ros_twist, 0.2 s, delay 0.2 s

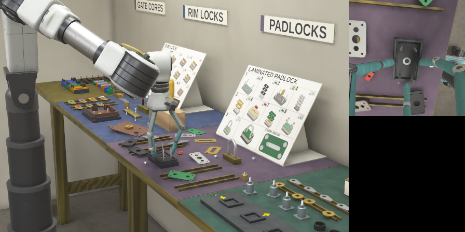R 418 -148 35, -1 0 -100, -95 32 1, 59, tips 0 -36 199, 31 18 200, -31 18 200. Base. Camera -130 -1791 628, 33 91 -26, 94 -34 -1

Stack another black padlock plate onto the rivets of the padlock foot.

twist: {linear: {x: -0.003, y: 0.003, z: 0.074}, angular: {x: 0.00, y: 0.00, z: 0.00}}
gripper: {position: 0.061}
thumb: {thumb_x: 0.000, thumb_y: 0.000, thumb_z: 0.000}
index: {index_x: 0.000, index_y: 0.000, index_z: 0.000}
middle: {middle_x: 0.000, middle_y: 0.000, middle_z: 0.000}
cmd_vel: {linear: {x: 0.000, y: 0.000}, angular: {z: 0.00}}
